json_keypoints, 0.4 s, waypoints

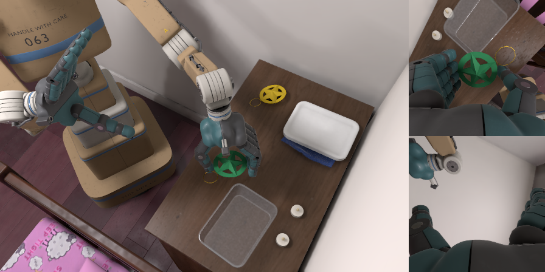R 563 71 461, 51 81 28, -37 -8 93, 156, tips 0 -124 161, 43 121 166, 14 121 166, -14 121 166, -43 121 166. L 720 289 151, 35 -4 -94, -37 -92 -10, 92, tips 0 61 181, 43 -57 184, 14 -57 184, -14 -57 184, -43 -57 184. Camera 1100 59 1126, -44 19 -88, 48 88 -5
{"right": {"points": [501.4, -26.9, 428.4, 595.7, 77.7, 379.8, 530.2, 63.7, 543.1], "thumb": [0.0, -123.8, 160.6], "index": [42.7, 120.8, 166.0], "middle": [14.2, 120.8, 166.0], "ring": [-14.2, 120.8, 166.0], "little": [-42.7, 120.8, 166.0]}, "left": {"points": [677.8, 293.2, 263.4, 698.9, 237.2, 145.3, 740.4, 340.5, 156.7], "thumb": [0.0, 61.1, 180.7], "index": [42.7, -56.7, 183.7], "middle": [14.2, -56.7, 183.7], "ring": [-14.2, -56.7, 183.7], "little": [-42.7, -56.7, 183.7]}}

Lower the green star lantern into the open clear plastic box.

{"right": {"points": [501.3, -27.0, 428.5, 595.4, 77.7, 379.9, 529.9, 63.6, 543.1], "thumb": [0.0, -123.7, 160.7], "index": [42.7, 121.5, 165.4], "middle": [14.2, 121.5, 165.4], "ring": [-14.2, 121.5, 165.4], "little": [-42.7, 121.5, 165.4]}, "left": {"points": [726.2, 256.2, 268.1, 774.0, 210.4, 153.6, 785.5, 319.8, 168.5], "thumb": [0.0, 60.0, 180.8], "index": [42.7, -56.4, 183.2], "middle": [14.2, -56.9, 183.7], "ring": [-14.2, -56.4, 183.2], "little": [-42.7, -56.4, 183.2]}}
